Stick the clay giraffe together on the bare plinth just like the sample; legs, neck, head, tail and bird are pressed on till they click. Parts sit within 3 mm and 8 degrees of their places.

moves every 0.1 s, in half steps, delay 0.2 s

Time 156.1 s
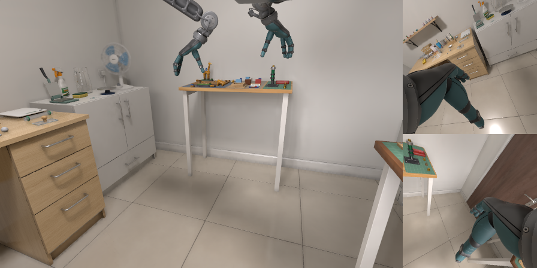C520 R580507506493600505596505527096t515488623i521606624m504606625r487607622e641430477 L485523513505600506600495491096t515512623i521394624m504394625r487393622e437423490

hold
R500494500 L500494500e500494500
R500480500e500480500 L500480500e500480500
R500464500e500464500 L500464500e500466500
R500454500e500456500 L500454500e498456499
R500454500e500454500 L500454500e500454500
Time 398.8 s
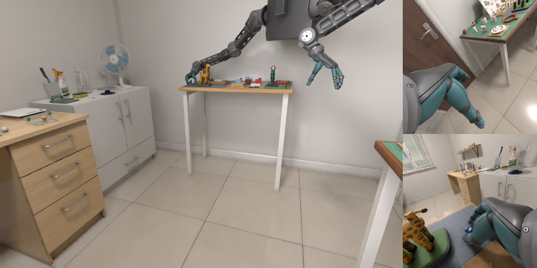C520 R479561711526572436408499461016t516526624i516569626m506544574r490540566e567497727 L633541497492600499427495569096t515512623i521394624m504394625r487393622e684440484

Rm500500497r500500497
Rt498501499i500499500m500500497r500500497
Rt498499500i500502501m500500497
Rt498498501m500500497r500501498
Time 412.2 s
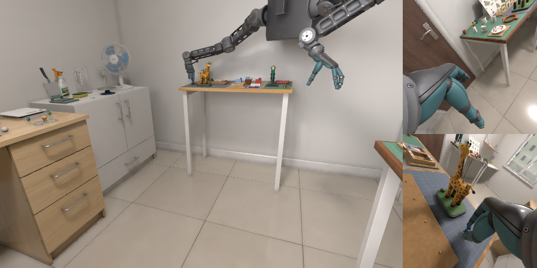C520 R480556712507600497512496401007t515530625i515560626m507544565r490542557e554488725 L633541497492600499427495569096t515512623i521394624m504394625r487393622e684440484

R500496512499532502500
R499496511500534500500
R499494511500534500500
R499496511500534500500
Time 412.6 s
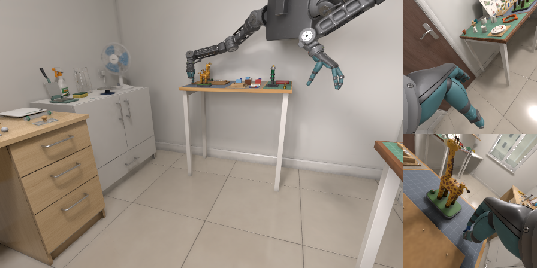C520 R480555714506600495487496401007t515530625i515560626m507544565r490542557e562487731 L633541497492600499427495569096t515512623i521394624m504394625r487393622e684440484

R501498510500532500500
R501498510500532500500
R499498511499534502500
R499500511499534502500e534502513
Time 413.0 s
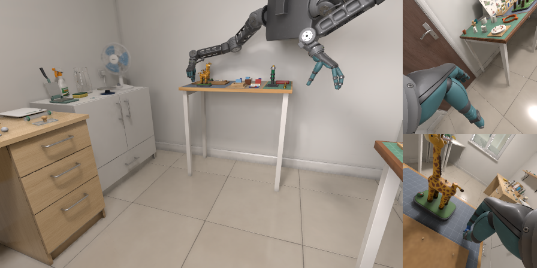C520 R480554716505600494463496407007t515530625i515560626m507544565r490542557e569488735 L633541497492600499427495569096t515512623i521394624m504394625r487393622e684440484

R500500512500532500500
R500498512500532500500
R499498511500534500500
R500500509500534500500
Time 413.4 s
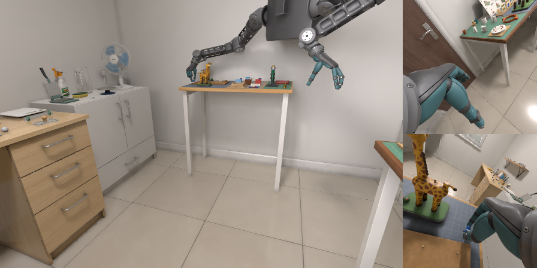C520 R480554718503600493441496419007t515530625i515560626m507544565r490542557e576488737 L633541497492600499427495569096t515512623i521394624m504394625r487393622e684441484

R500500509500532500500
R499498511500532500500
R500500512500534500500
R501502510500534500500
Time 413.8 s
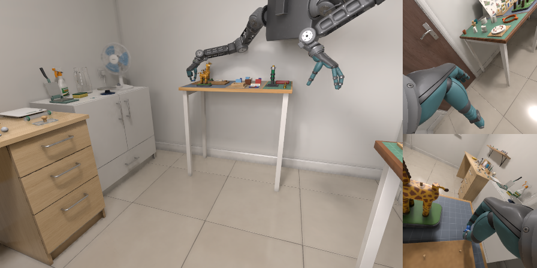C520 R479553720501600492423496437007t515530625i515560626m507544565r490542557e583489739 L633541497492600499427495569096t515512623i521394624m504394625r487393622e684441484

R500502509500532500500e521492507
R500502509499532502500e518490508
R499502511502532501500e518494505
R499504511500534500500e515498502
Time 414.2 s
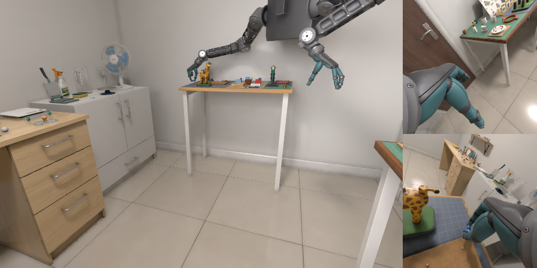C520 R479554722499600492409495458007t515530625i515560626m507544565r490542557e588489740 L633541497492600499427495569096t515512623i521394624m504394625r487393622e684441484

R498502508500534500500
R500502509500534500500
R501504510500532500500
R500504509500528500500
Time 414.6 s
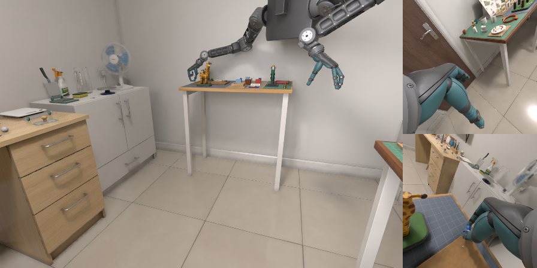C520 R479554724496600493402495482007t515530625i515560626m507544565r490542557e591488741 L633541497492600499427495569096t515512623i521394624m504394625r487393622e684440484

R499502506500524500500
R500500504500516500500
hold
hold
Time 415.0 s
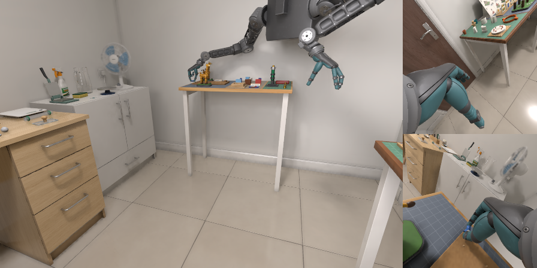C520 R479555726495600493400495502007t515530625i515560626m507544565r490542557e594490740 L633541497492600499427495569096t515512623i521394624m504394625r487393622e684440484

hold
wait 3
R499508497
R500514496
R500514496
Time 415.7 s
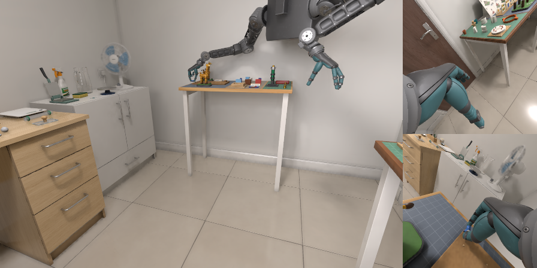C520 R479555726495600493400495503007t515530625i515560626m507544565r490542557e594491739 L633541497492600499427495569096t515512623i521394624m504394625r487393622e684440484

R501508498t502510497i501491497
R500504500
R500504500
hold
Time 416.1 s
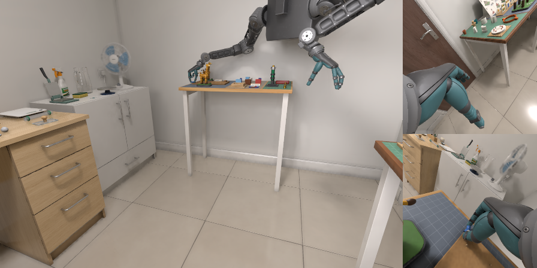C520 R479557725495600493400495503007t516530625i515560626m507544565r490542557e594492739 L633541497492600499427495569096t515512623i521394624m504394625r487393622e684440484

hold
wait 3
Rt500505499i500496499
Rt499500500i500499500
Rt500498500i500502500
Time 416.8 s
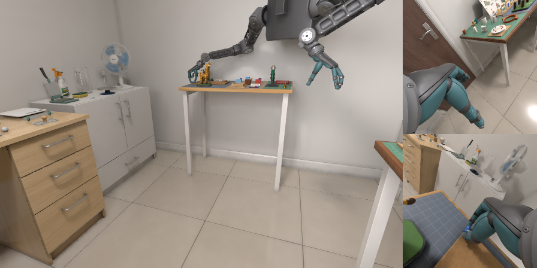C520 R479557726495600493400495503007t516530625i516560626m507544565r490542557e594492739 L633541497492600499427495569096t515512623i521394624m504394625r487393622e684440484

Rt500496500i499504500
R502502501t500492500i499509499m500500502r500499502
Rt500491500i500509499m500501504r500499505
Rt499492500i500505500m500500504r500499506
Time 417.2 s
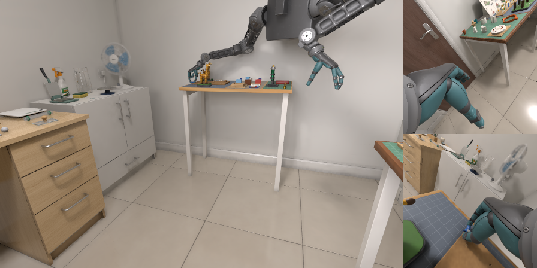C520 R478557725495600493400495503010t516528624i515563626m507544565r490542557e594492739 L633541497492600499427495569096t515512623i521394624m504394625r487393622e684440484

Rt499494500i500501500m500500504r500499506
hold
Rt499496500i500499500m500500502
Rt498497500i500499500m499500502r500500501
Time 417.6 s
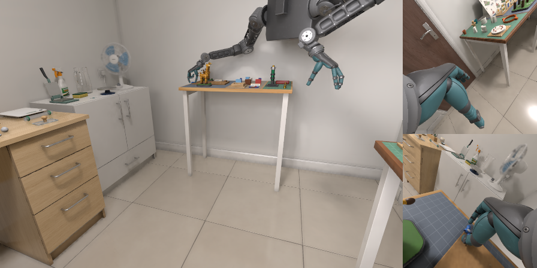C520 R478557726495600493400495503020t516522624i515570626m507544570r490540564e594492739 L633541497492600499427495569096t515512623i521394624m504394625r487393622e684440484

Rm499500502
Rm500500502
R500494500t499499501m500500502
R500484500
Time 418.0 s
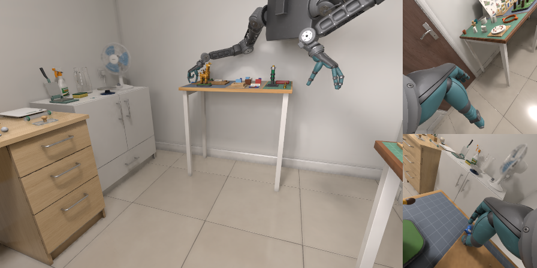C520 R479557726495600493400495503021t515521624i515570626m506544572r490540566e594492739 L633541497492600499427495569096t515512623i521394624m504394625r487393622e684440484

R500474500t500504500
R500472500t501505500m500500501
R500480500
hold
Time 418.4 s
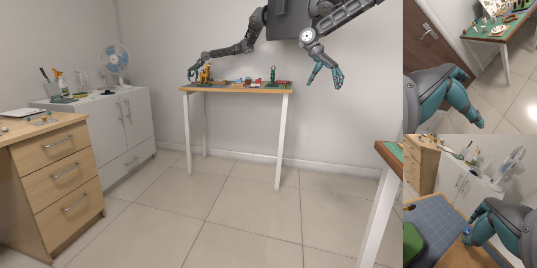C520 R479554726495600493400495503020t514521625i515569626m506544574r490540566e594491739 L633541497492600499427495569096t515512623i521394624m504394625r487393622e684440484

hold
hold
Re501510494
Re506538478
Re508560461
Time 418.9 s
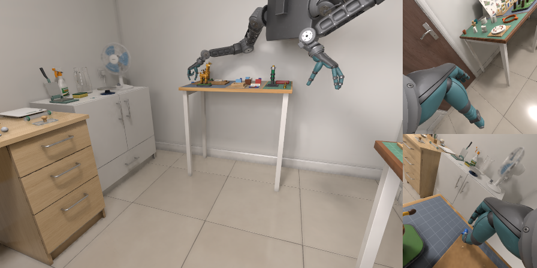C520 R479552726495600493400495503017t515525625i515569626m506544574r490540566e595491739 L633541497492600499427495569096t515512623i521394624m504394625r487393622e684440484

Re505566450
R501502498e501564445
Re496562442
Re493558440
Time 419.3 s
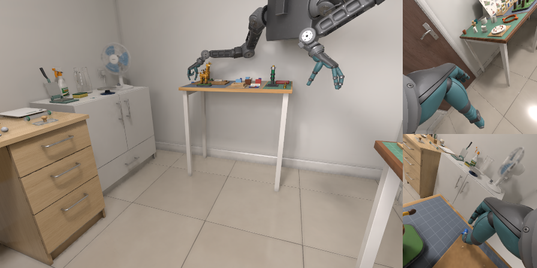C520 R479552726495600493400495503017t515525625i515569626m506544574r490540566e596501732 L633541497492600499427495569096t515512623i521394624m504394625r487393622e684440484

Re487554437
R501502498e482550435
Re483538444
hold
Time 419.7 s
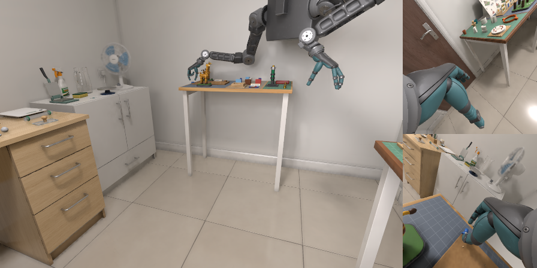C520 R479552726494600493400495503017t515525625i515569626m506544574r490540566e595514719 L633541497492600499427495569096t515512623i521394624m504394625r487393622e684441484

hold
hold
R500500500498500499500
hold
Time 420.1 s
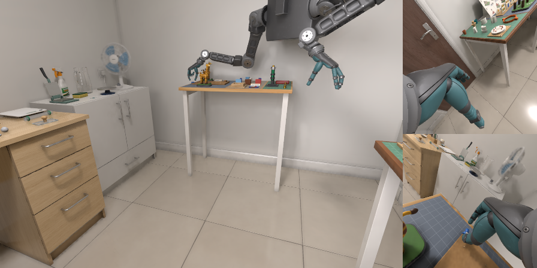C520 R479552726494600493400495503017t515525625i515569626m506544574r490540566e593519712 L633541497492600499427495569096t515512623i521394624m504394625r487393622e684441484

R500500500503496502500t500501500i500498500
R503500499510486506500
R504500498517476507500
R504500498522468510500
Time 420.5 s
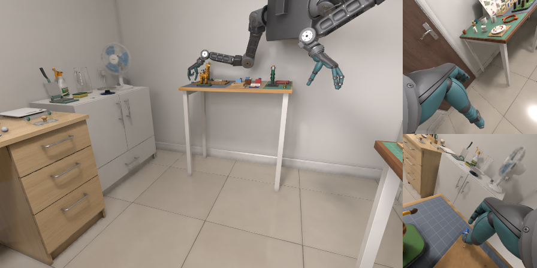C520 R479552726494600494400494502017t515525625i515569626m506544574r490540566e593519712 L633541497492600499427495569096t515512623i521394624m504394625r487393622e684441484

R502500497525462512500
R505500496524460514500
R506500497524462514500
R505500499527462513500
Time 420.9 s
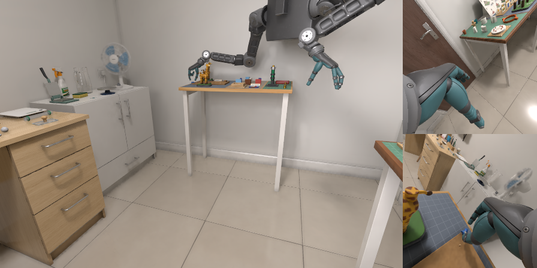C520 R479552725487599507403489478015t515525625i515568626m506544574r490540566e597517716 L633541497492600499427495569096t515512623i521394624m504394625r487393622e684441484

R504500498527460513500
R504502498525460512500e515484518
R505502499525462512500
R505502499524462514500
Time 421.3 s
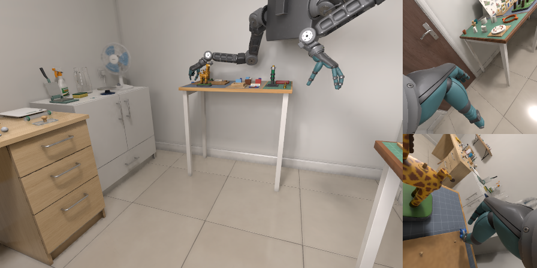C520 R480552725473594520416487448015t515525625i515568626m506544574r490540566e601513721 L633541497492600499427495569096t515512623i521394624m504394625r487393622e684441484

R505502499524460514500
R506502501527460513500
R506500501527460513500
R504502500525462512500
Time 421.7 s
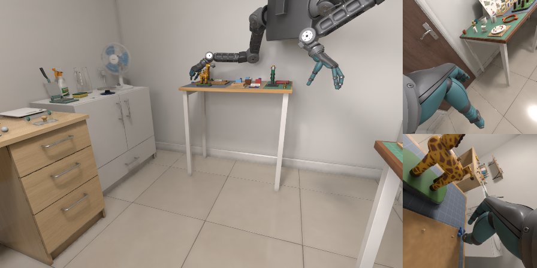C520 R480552725456586527436491424015t515525625i515568626m506544574r490540566e604509725 L633541497492600499427495569096t515512623i521394624m504394625r487393622e684440484

R504504500525462512500
R504502500527460513500
R506502501527460513500
R506502501527460513500
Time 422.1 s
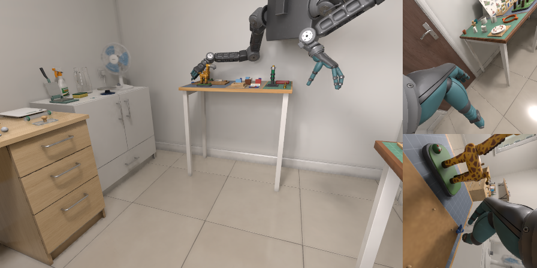C520 R481552725440575528460502408015t515525625i515568626m506544574r490540566e606506728 L633541497492600499427495569096t515512623i521394624m504394625r487393622e684440484

R504502500524460514500
R503502502524462514500
R503502502524466511500
R503502502520472509500
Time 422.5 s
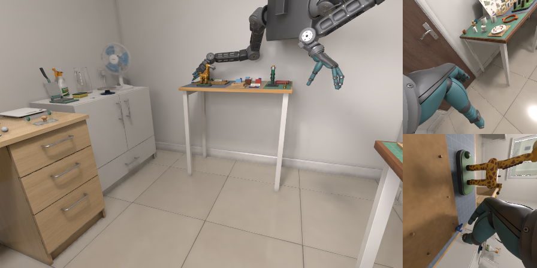C520 R481552725425563521488519402015t515525625i515568626m506544574r490540566e606504729 L633541497492600499427495569096t515512623i521394624m504394625r487393622e684440484

R502500501513482505500
R499500502505492503500
hold
R500500500
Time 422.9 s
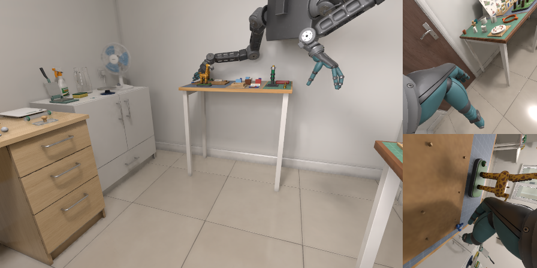C520 R482552725418555513506532405015t515525625i515568626m506544574r490540566e605503730 L633541497492600499427495569096t515512623i521394624m504394625r487393622e684440484

hold
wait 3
R495512501503500499500
R489524503
R486526504504500498500
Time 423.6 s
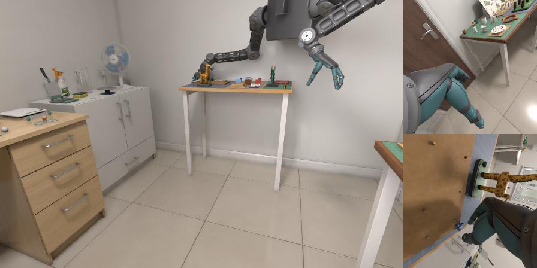C520 R482552725417555513507532406015t515525625i515568626m506544574r490540566e605503730 L633541497492600499427495569096t515512623i521394624m504394625r487393622e684440484

R489522503
R494516503
R497512501
R497508501
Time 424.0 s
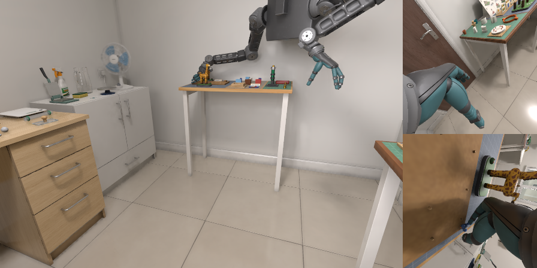C520 R479557726418555514507535406015t515525625i515568626m506544574r490540566e602504730 L633541497492600499427495569096t515512623i521394624m504394625r487393622e684440484

R497504501
hold
hold
R500500500501500498500
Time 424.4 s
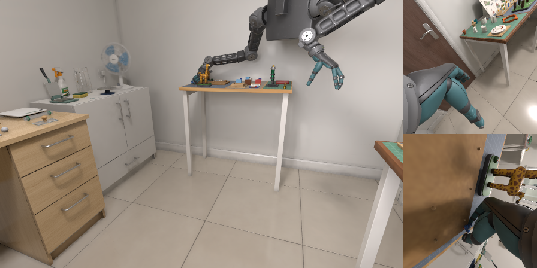C520 R478559726418555514507535406015t515525625i515568626m506544574r490540566e601505729 L633541497492600499427495569096t515512623i521394624m504394625r487393622e684440484

hold
hold
hold
Rt500506500i500494500
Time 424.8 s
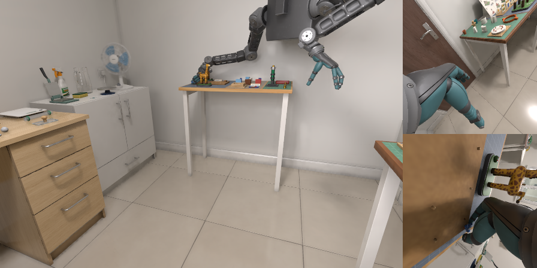C520 R478559726418556514508535407015t515525625i515568626m506544574r490540566e601505729 L633541497492600499427495569096t515512623i521394624m504394625r487393622e684440484

hold
Rt500506500i500494500
Rt500506500i501493500
Rt500505500i501494500
Rt500505500i501493500
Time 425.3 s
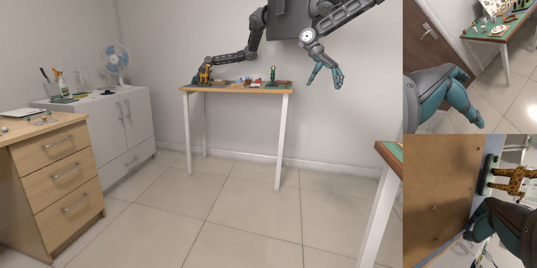C520 R478559726418556514508535407006t515532625i515562626m506544574r490540566e601505729 L633541497492600499427495569096t515512623i521394624m504394625r487393622e684440484

Rt500502499i500497499
Rt500506498i501493497m500500499
Rt500509497i501491496m500500497r500500497
Rt500507498i501493498
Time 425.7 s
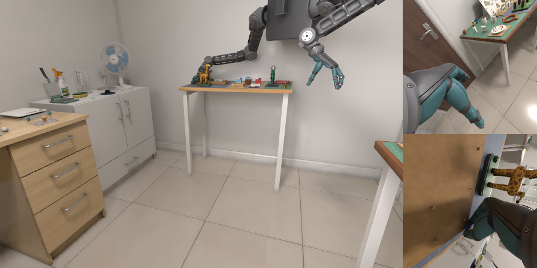C520 R478559726418556514508535407002t515534625i516558626m506544574r490540566e601505729 L633541497492600499427495569096t515512623i521394624m504394625r487393622e684440484

Rt501505499i501496499m500500497r500500497
Rm500500497r500500497
Rm500500497r500501498
R498498499t500505498
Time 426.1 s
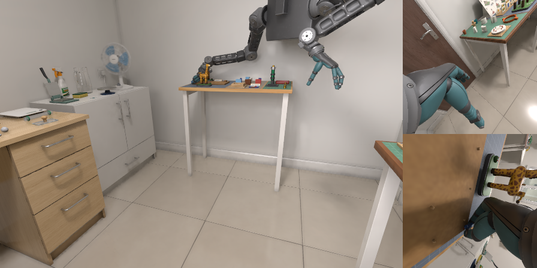C520 R478559726418556514508535407001t515535625i516557626m506544571r490540562e601505729 L633541497492600499427495569096t515512623i521394624m504394625r487393622e684440484

R498486499
R500474500500502500500
R505460496495506493500
R509452489487512483500
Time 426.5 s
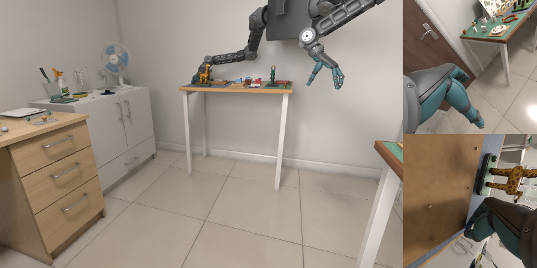C520 R478557726418556514507535407001t515535624i516557626m506544569r490541561e601504730 L633541497492600499427495569096t515512623i521394624m504394625r487393622e684440484

R509452484482518476500
R511458481479524472500
R512462479478524469500
R512464479477524468500
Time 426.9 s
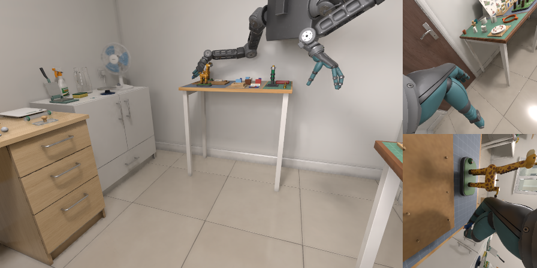C520 R481548723428568516501525403001t515535624i516557626m506544568r490541561e601500733 L633541497492600499427495569096t515512623i521394624m504394625r487393622e684440484

R512466479477524468500
R512470479478524469500
R512474479478524469500e483478513
R511474481477524468500
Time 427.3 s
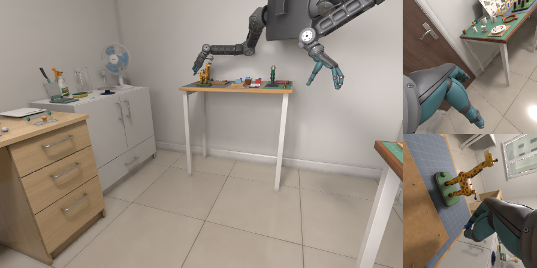C520 R484541719450585515487510401001t515535624i516557626m506544568r490541561e598496737 L633541497492600499427495569096t515512623i521394624m504394625r487393622e684441484

R510474483477524468500
R511476481476524470500
R513478482477524471500
R513480482478524469500
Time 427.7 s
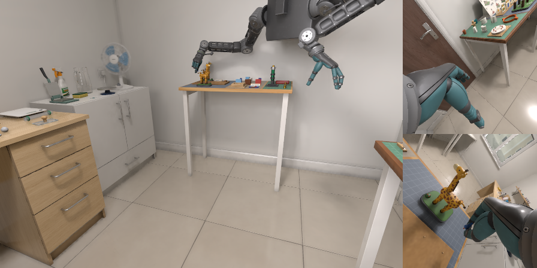C520 R488536715474596507471499404001t515535624i516557626m506544568r490541561e594492739 L633541497492600499427495569096t515512623i521394624m504394625r487393622e684440484

R513482482477524468500
R512482484477524468500
R512486484478524469500
R512488484478524469500e493492505
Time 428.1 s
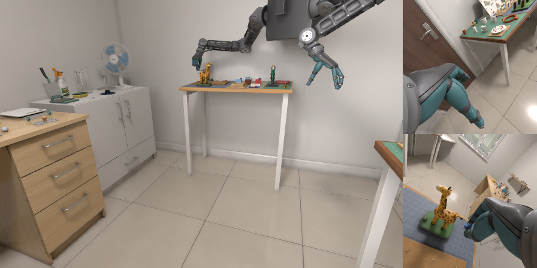C520 R492532710497600493453493412001t515535624i516557626m506544568r490541561e591490739 L633541497492600499427495569096t515512623i521394624m504394625r487393622e684440484

R513490482478522469500
R513490485478522469500
R513490485476524470500t501505499
R514494483476524470500
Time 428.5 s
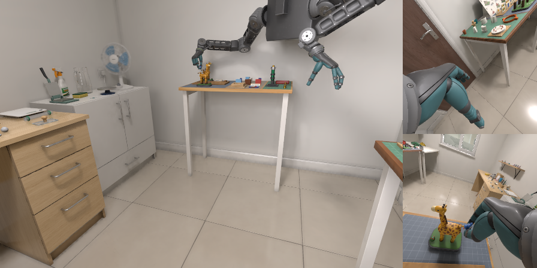C520 R495529706517596477436493423001t515535624i516557626m506544568r490541561e589489740 L633541497492600499427495569096t515512623i521394624m504394625r487393622e684441484

R514504483478524469500
R513516485480524470500
R512522486482520476500
R510524490488514481500
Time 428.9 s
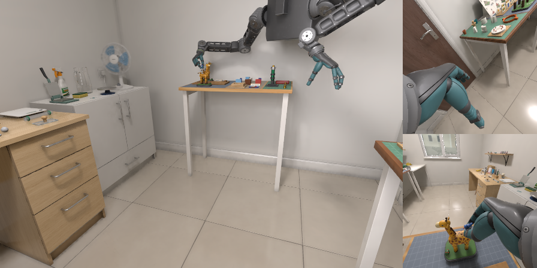C520 R499528702533584457422498437001t516535624i516557626m506544568r490541561e590491739 L633541497492600499427495569096t515512623i521394624m504394625r487393622e684441484

R505516496493508489500
R501506498
hold
R500500500
